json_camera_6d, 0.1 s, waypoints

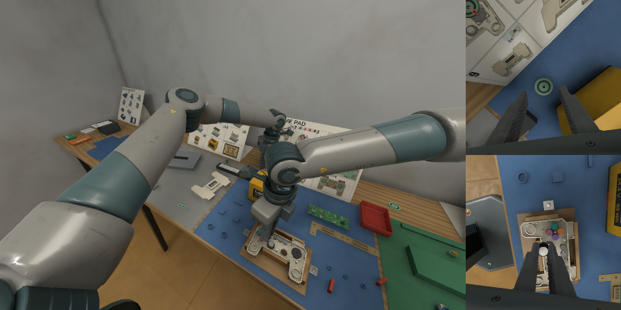R 102 230 456, 0 82 57, 72 -39 57, 15. L 159 77 746, 0 82 57, 40 52 -76, 55. Base. Camera 545, 0 -83 -56
{"right": {"position": [0.102, 0.230, 0.456], "rotation": [-0.693, -0.409, 0.594, 0.721, -0.391, 0.572], "gripper": 0.015}, "left": {"position": [0.159, 0.077, 0.746], "rotation": [0.917, -0.224, 0.329, 0.398, 0.520, -0.756], "gripper": 0.055}, "base": [0.000, 0.000, 0.000]}

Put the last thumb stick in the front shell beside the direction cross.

{"right": {"position": [0.159, 0.261, 0.452], "rotation": [-0.688, -0.407, 0.601, 0.726, -0.391, 0.565], "gripper": 0.013}, "left": {"position": [0.160, 0.077, 0.746], "rotation": [0.917, -0.224, 0.329, 0.398, 0.520, -0.756], "gripper": 0.055}, "base": [0.000, 0.000, 0.001]}
